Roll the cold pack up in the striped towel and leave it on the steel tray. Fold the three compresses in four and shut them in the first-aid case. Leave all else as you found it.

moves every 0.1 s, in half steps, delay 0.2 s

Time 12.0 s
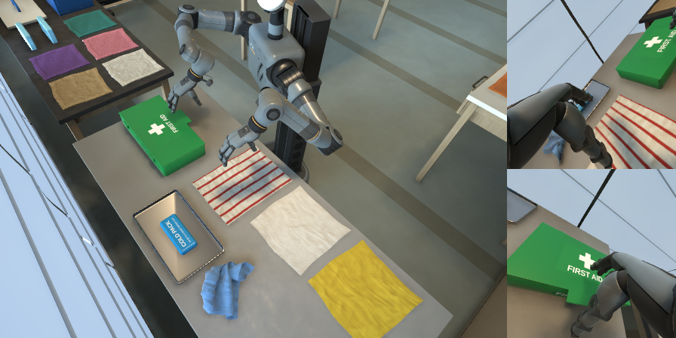C552 R434736516500600501406500466096t517487622i529606624m506607625r482607621e431687610 L493716433500600500594500535096t517513622i529394623m506393625r482393621e580727461

hold
B500500502
B500500506
B500500512
B500500520
B500500526
L503500499 B500500532
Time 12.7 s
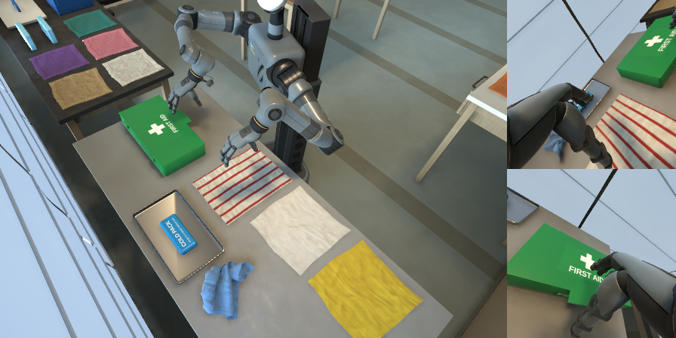C552 R435736513500600501407500464096t517487622i529606624m506607625r482607621e430687607 L496716433500600500593500537096t517513622i529394623m506393625r482393621e584727462

R501500498 B500500536
B500500542
B500500547
L503500499 B500500552
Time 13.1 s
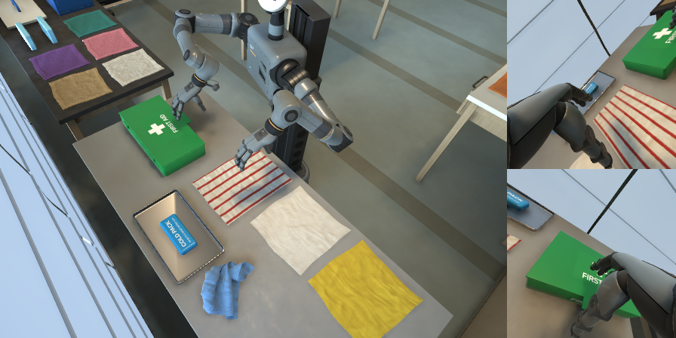C552 R442736503500600501411500455096t517487622i529606624m506607625r482607621e428687595 L511716429500600500589500546096t517513622i529394623m506393625r482393621e596728467

R503498499 B500500557
B500500561
B500500565
B500500569
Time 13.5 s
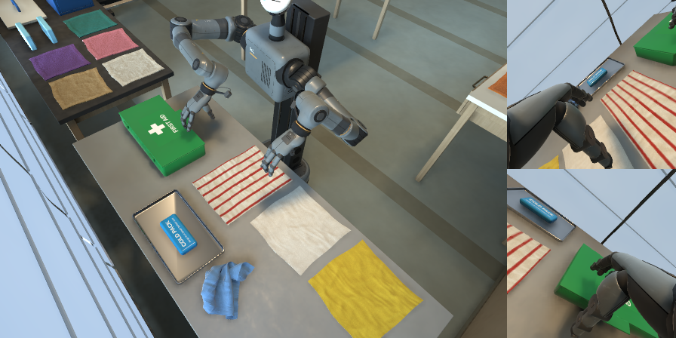C552 R458736486500600501421500439096t517487622i529606624m506607625r482607621e426687575 L540716426500600501579500561096t517513622i529394623m506393625r482393621e614728478

B500500574
B500500577
B500500579
R502500501 B500500581
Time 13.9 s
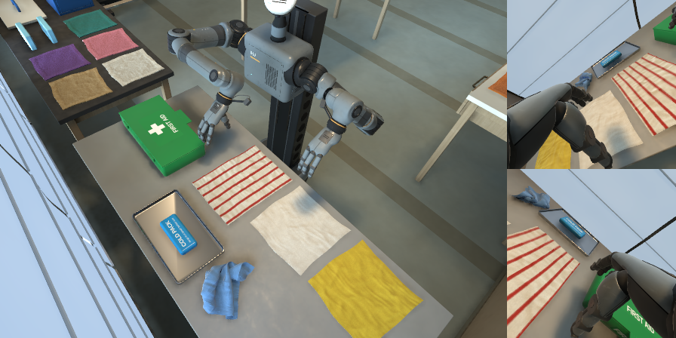C552 R480736470500600501436500423096t517487622i529606624m506607625r482607621e430687550 L573716429500600501564500577096t517513622i529394623m506393625r482393621e634728496

B500500584
B500500585
R500500500 L502500501 B500500586
B500500586
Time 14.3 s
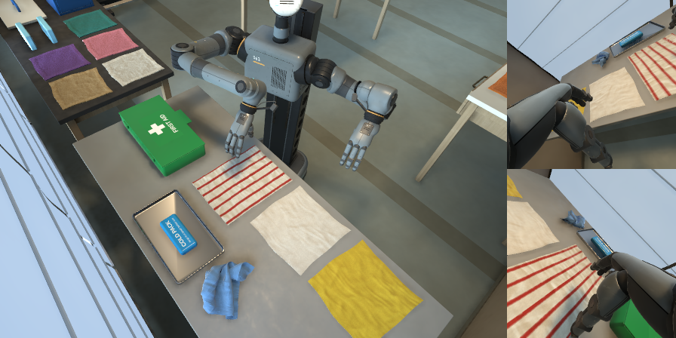C552 R509736458500600501457500410096t517487622i529606624m506607625r482607621e440687524 L609716441500600500543500590096t517513622i529394623m506393625r482393621e651728522

L501498503 B500500587
B500500586
B500500586
B500500584
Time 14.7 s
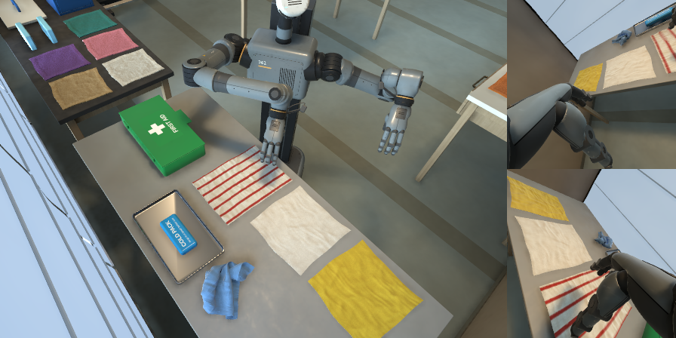C552 R541736454499600500482500402096t517487622i529606624m506607625r482607621e458687499 L642716464500600500518500598096t517513622i529394623m506393625r482393621e662728552

B500500583
B500500581
B500500578
L498500499 B500500575
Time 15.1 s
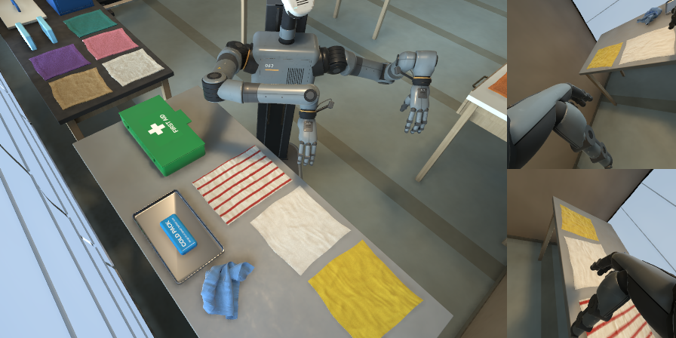C552 R571736458499600500506500400096t517487622i529606624m506607625r482607621e480687481 L667716492499600500493500600096t517513622i529394623m506393625r482393621e664728583

B500500571
B500500568
B500500563
B500500559
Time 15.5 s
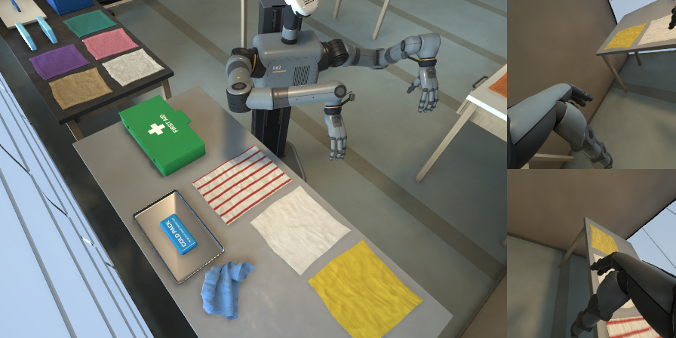C552 R594736466499600500526500403096t517487622i529606624m506607625r482607621e502687470 L681716518499600500474500597096t517513622i529394623m506393625r482393621e661728609

B500500554
R498500499 B500500549
B500500544
B500500539
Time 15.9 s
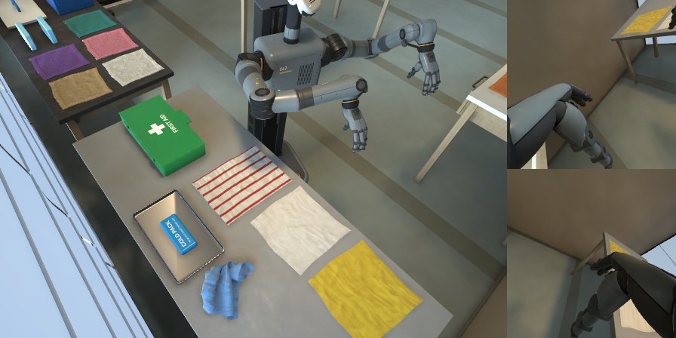C552 R613736477499600500542500409096t517487622i529606624m506607625r482607621e521687465 L689716543499600500458500591096t517513622i529394623m506393625r482393621e654728629

R498500499 L499500497 B500500533
B500500527
B500500521
R498500499 L498498499 B500500515
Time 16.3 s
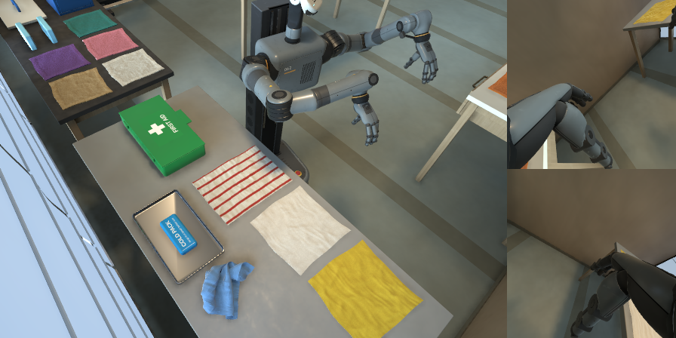C552 R624736485499600500552500415096t517487622i529606624m506607625r482607621e532687464 L692716560499600500448500585096t517513622i529394623m506393625r482393621e648728640

R497498498 L499498497 B500500509
B501500503
L498500499 B507500500
B517500500
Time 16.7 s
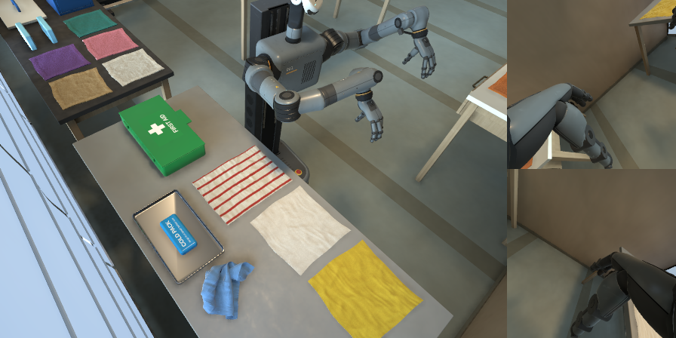C552 R627736488499600500555500417096t517487622i529606624m506607625r482607621e536687463 L693716565499600500444500583096t517513622i529394623m506393625r482393621e646727643

B529500500
B539500500
B548500500
R502502497 B556500500
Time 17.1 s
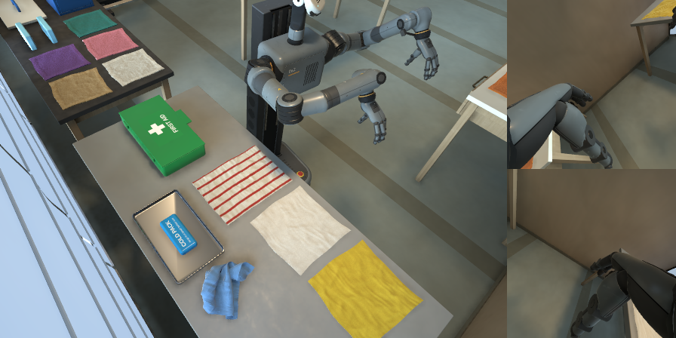C552 R633736479500600500555500417096t517487622i529606624m506607625r482607621e542687454 L699716556500600500444500583096t517513622i529394623m506393625r482393621e652728634

B562500500
B565500500
B565500500
B564500500
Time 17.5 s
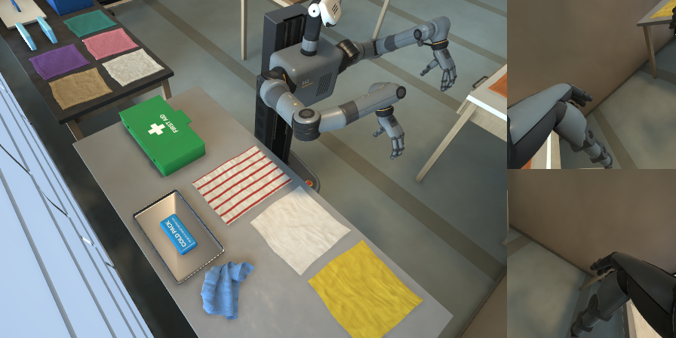C552 R648736457499600500555500417096t517487622i529606624m506607625r482607621e556687432 L713716534500600500444500583096t517513622i529394623m506393625r482393621e667728612

B561500500
B556500501
B549500501
B541500501
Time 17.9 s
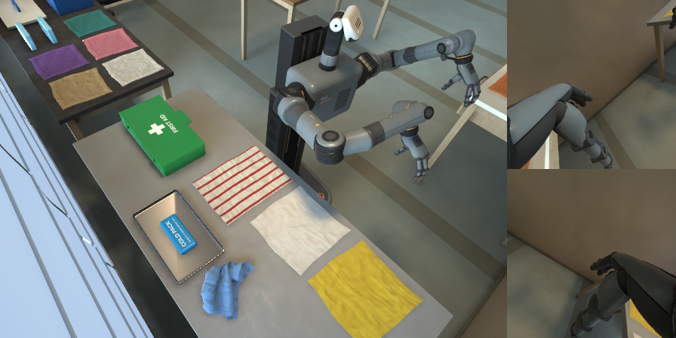C552 R662736434499600500555500417096t517487622i529606624m506607625r482607621e571687410 L728716512499600500444500583096t517513622i529394623m506393625r482393621e681728590

B530500500
B519500500
hold
hold
